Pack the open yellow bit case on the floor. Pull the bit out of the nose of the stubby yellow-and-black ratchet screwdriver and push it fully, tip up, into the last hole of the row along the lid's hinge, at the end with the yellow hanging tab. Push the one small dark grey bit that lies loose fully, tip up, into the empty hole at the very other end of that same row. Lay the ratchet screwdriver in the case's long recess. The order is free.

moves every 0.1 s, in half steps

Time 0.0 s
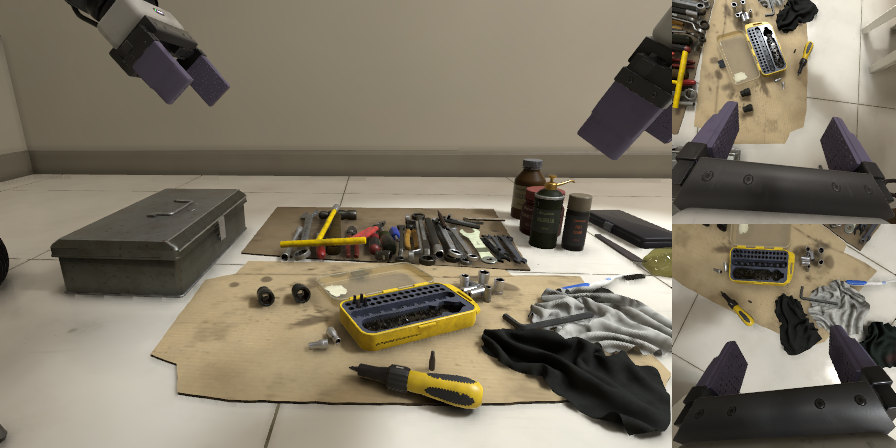C518 R567511344475585546583495556094e545448253 L462500379565575486485494401094e414453308

hold
B504500503
B515500510
B529500519
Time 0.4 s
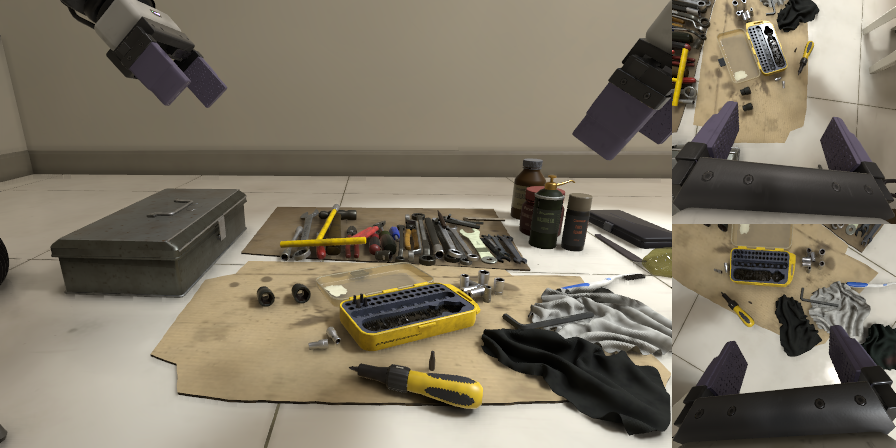C518 R566511347474585545582495557094e546448255 L461501380565575486487494401094e414453309

B543499529
B554498536
B562497541
B564495542
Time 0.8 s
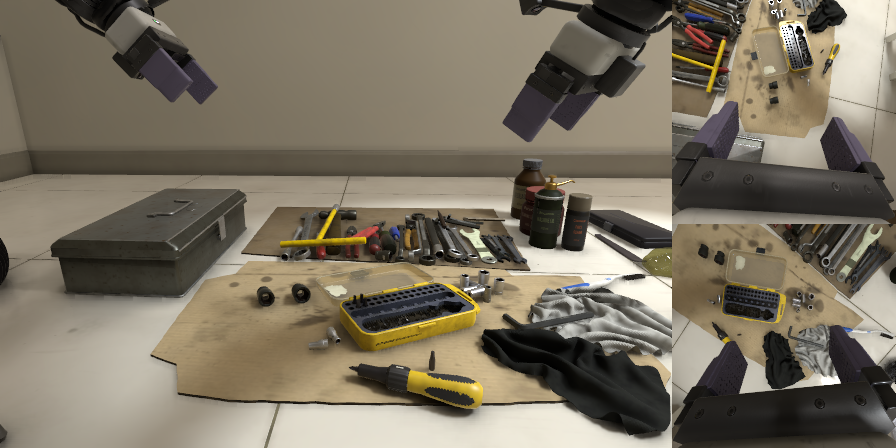C518 R562511381469585543576495565094e550448282 L453500403566575494497495400094e414453323

B563493542
B556492538
B547492532
B535493524
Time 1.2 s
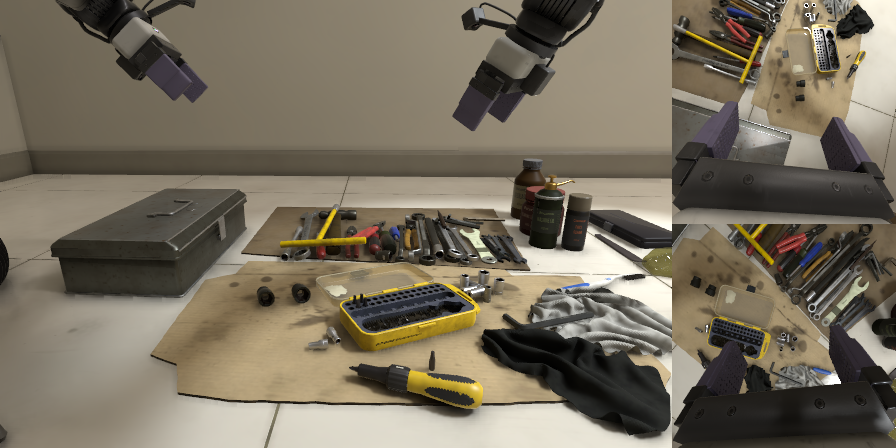C518 R556511412465585539568495573094e554448314 L446500423567575501507495400094e414453339

B521496515
hold
hold
hold
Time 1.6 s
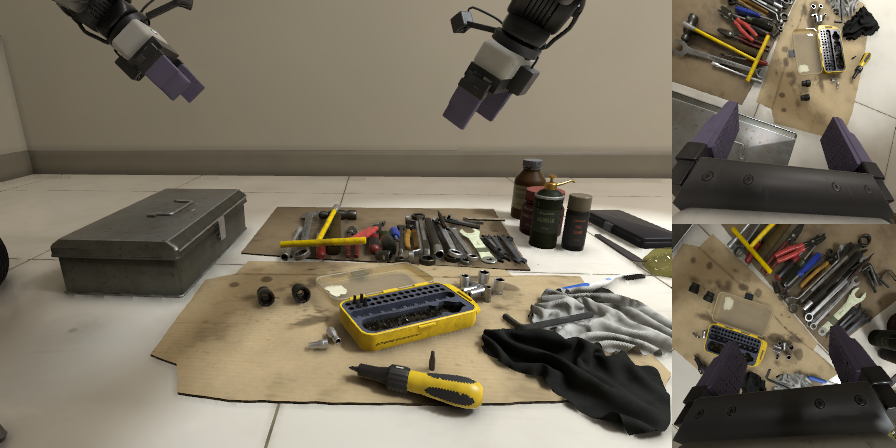C518 R554511415464585538567495574094e555448321 L444500424567575502509494401094e414453343

hold
hold
hold
hold
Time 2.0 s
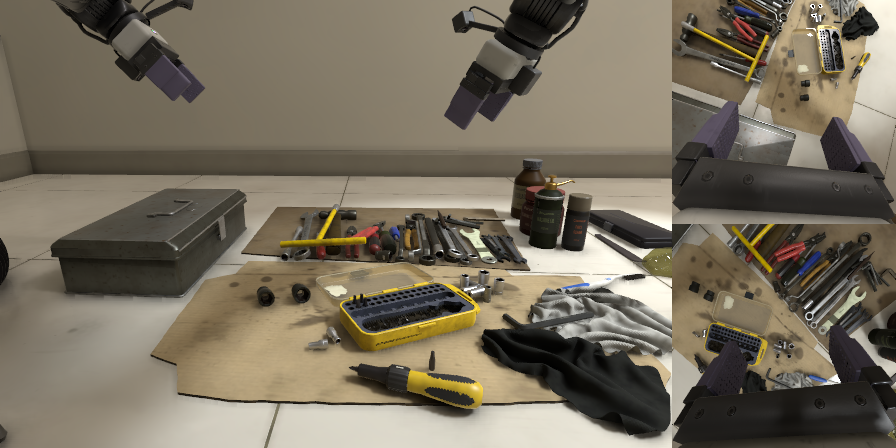C518 R555511416464585539567495574094e555448321 L445500425567575502509495401094e414453343

hold
hold
hold
hold
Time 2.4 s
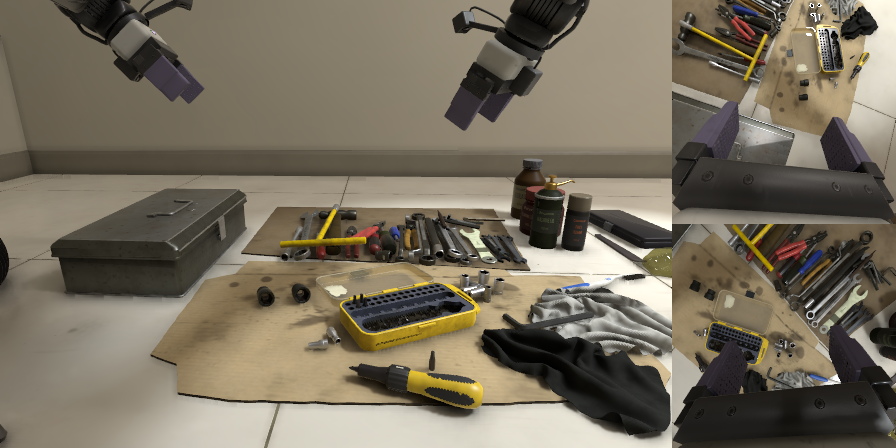C518 R555511415464585538567495574094e555448321 L444501424567575502509494401094e414453343

hold
R499500501500498500460
R497504494503490497460
R495508486506480492460
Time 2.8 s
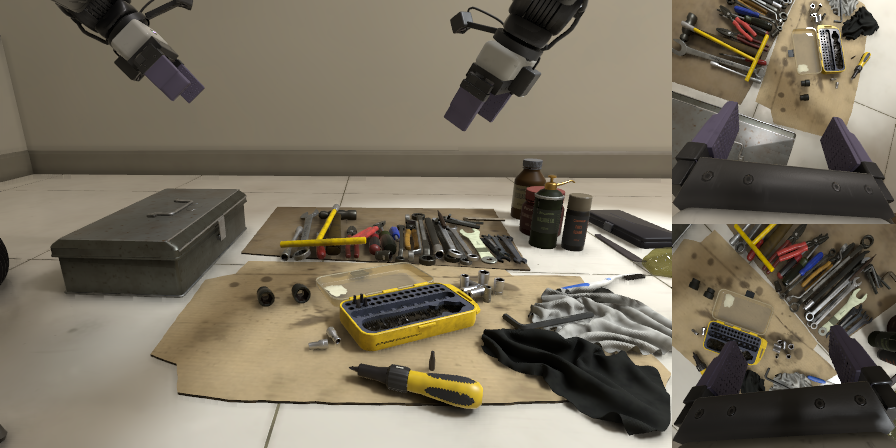C518 R554511415464585538565494576094e556448321 L444500424567575502509494401094e414453343

R492516477512462486500
R490522468515446481460
R489526464518436478460
R487526463519432477460
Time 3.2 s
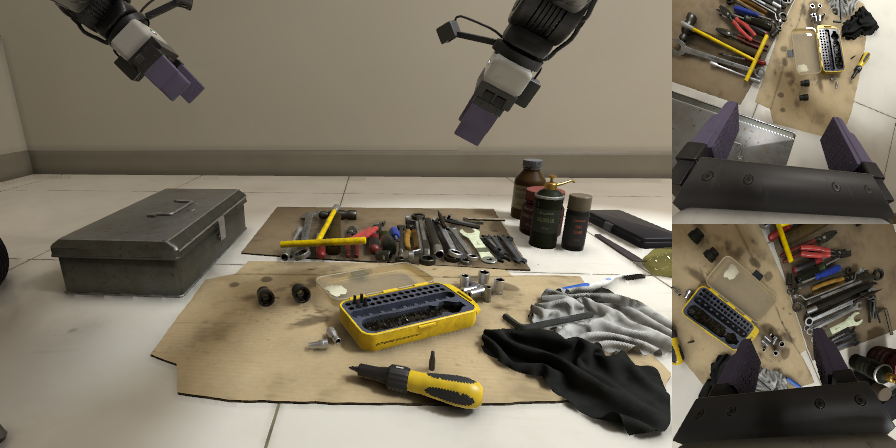C518 R552516409462586533528477593056e564445318 L444500424567575502509494401094e414453343

R489528461519430477463
R487526460519428477500
R487526460519428477500
R489528461521430478500
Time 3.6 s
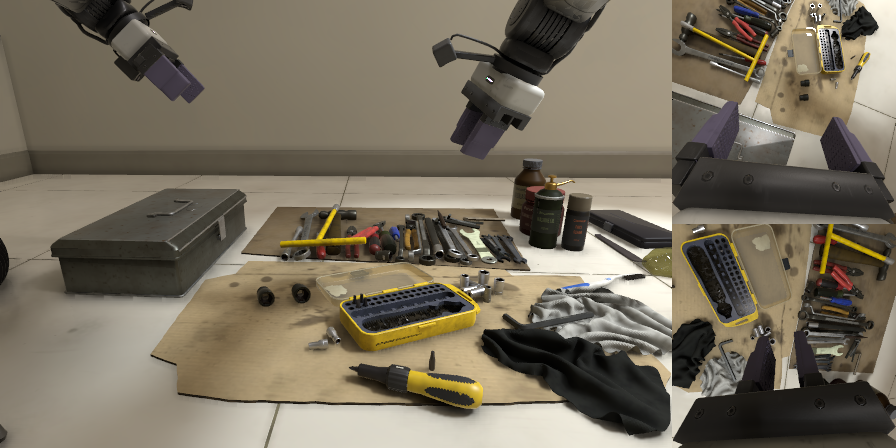C518 R550521401462589527481464592025e575441317 L444500424567575502509494401094e414453343

R487528463522430482500
R487526463522428485500
R487526463520426487500
R487526463520428484500
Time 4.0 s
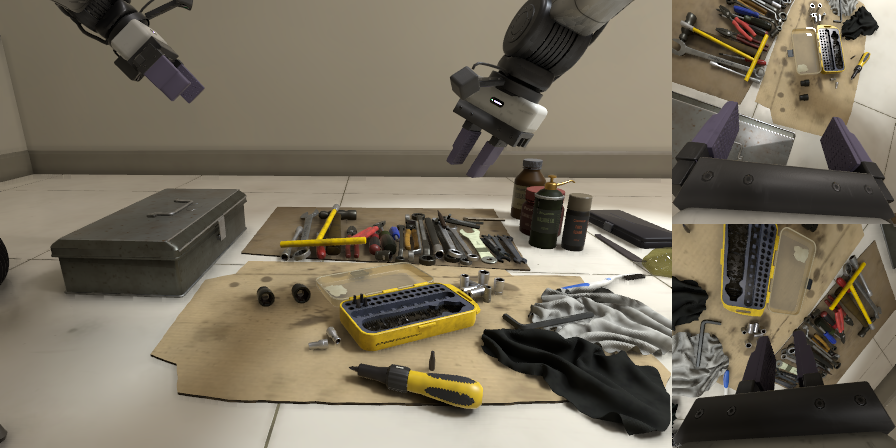C518 R547527393460590520431457558024e584437320 L444500424567575502509494401094e414453343

R487528463522428485500
R486528461520428487500
R487526463520428490500
R487526463522426491500
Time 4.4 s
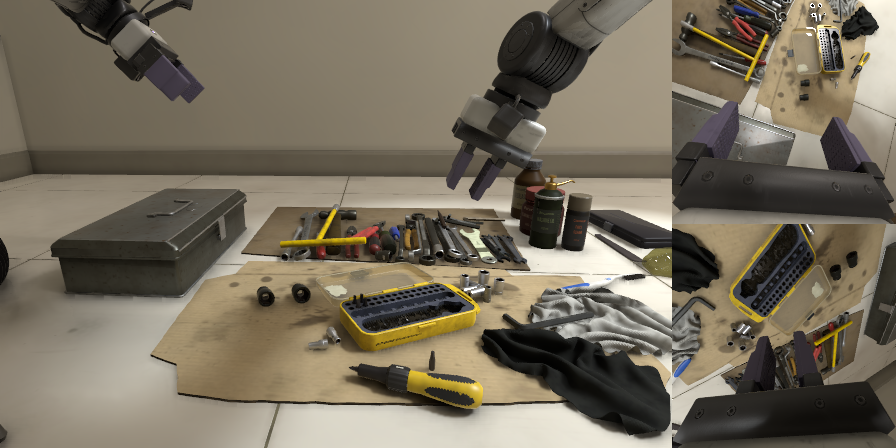C518 R544532386461591514410459516024e591435326 L444500424566575502509494401094e414453343

R487526463521426494500
R489526461521426494500
R489526461523426495500
R486526461523426495500
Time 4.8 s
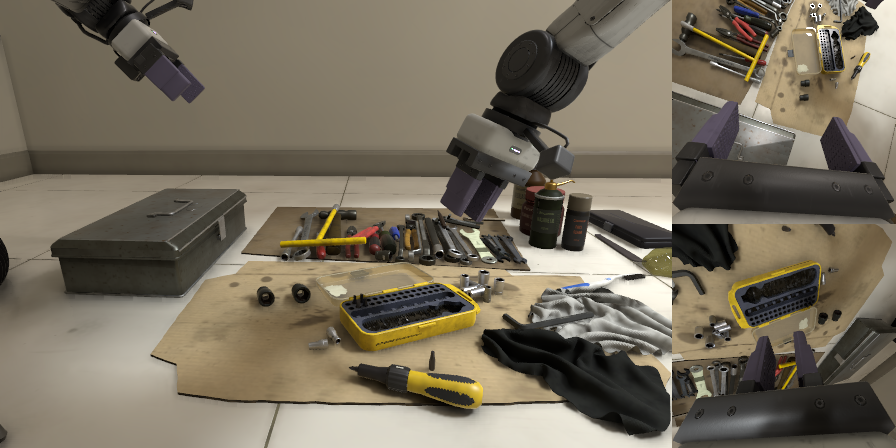C518 R541538377459591506417466456024e596434334 L445500424567575502509494401094e414453343

R486528461521428497500
R486526461521428497500
R487526463521426499500
R487526463521426502500
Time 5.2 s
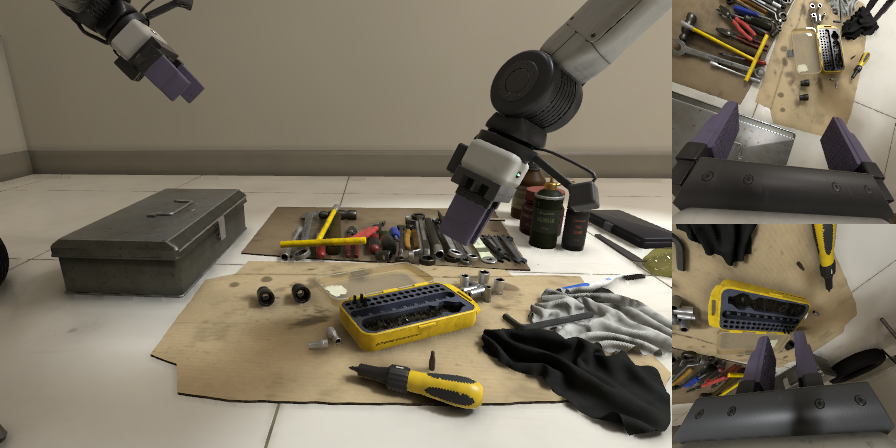C518 R538544369459591499451477416024e597435342 L444500424566575502509494401094e414453343

R487526463522426504500
R487526460524428505500
R486528461521428505500
R486530461520432504500
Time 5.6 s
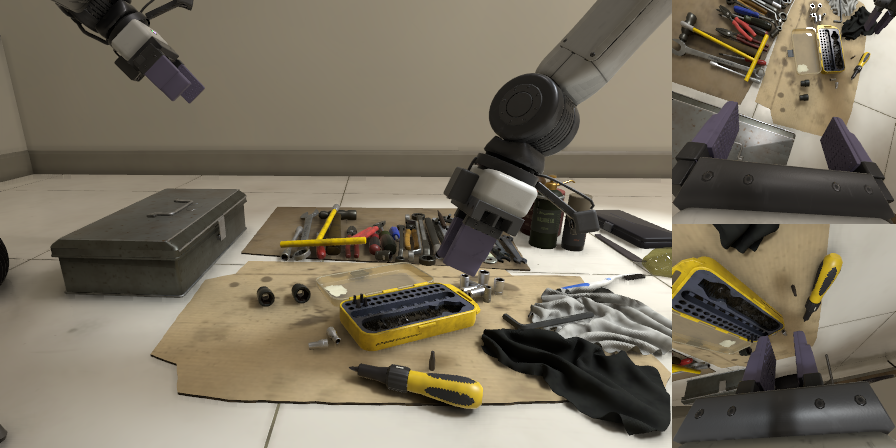C518 R536550361458591492501492400024e595437351 L445500424566575502509494401094e414453343

R481536468517444504500
R481542474513458502500
R482540487507476502500
R485530492503490500500
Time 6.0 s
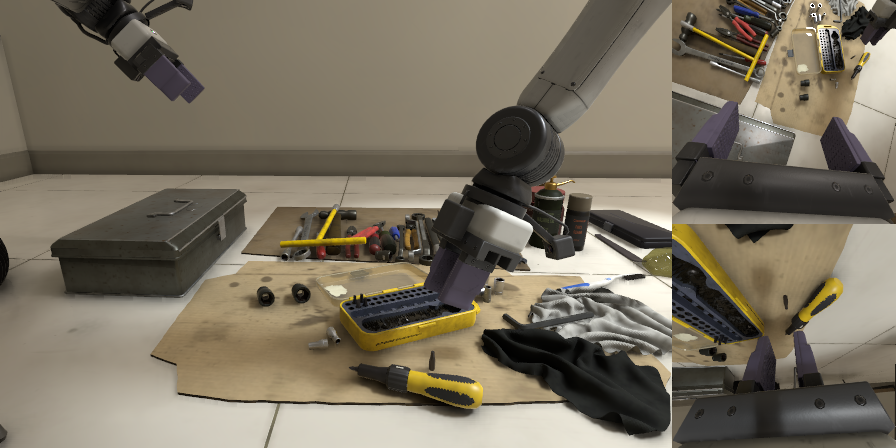C518 R532558357459591489526500403024e587441358 L444500424566575502509494401094e414453343

R493516498
hold
hold
hold
